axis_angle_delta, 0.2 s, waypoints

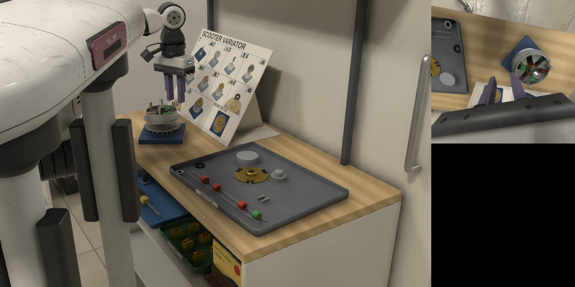R 713 -167 147, 1 -1 -100, 53 85 0, 30. Base. Camera -541 -380 558, 91 8 -40, 8 -100 -1

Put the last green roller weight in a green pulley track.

position: -4.8 -2.9 -1.2; rotation: 0.04 0.24 -0.97 2.1
base: 0.0 0.0 0.0
